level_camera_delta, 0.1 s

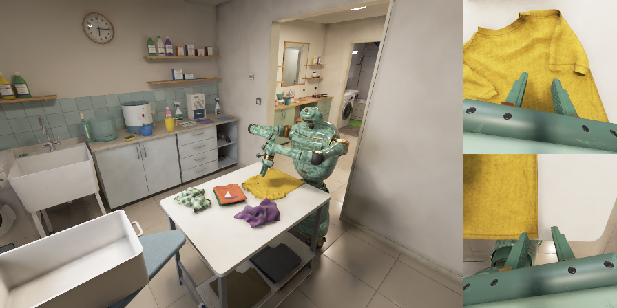R 298 742 1582, -1 100 0, -81 -1 59, 38. L 212 740 1343, -30 95 -7, -7 5 100, 40. Base. Camera 1637, -1 40 92, 100 2 0

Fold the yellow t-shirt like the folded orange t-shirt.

R525520509500519499500 L486519518503487506500
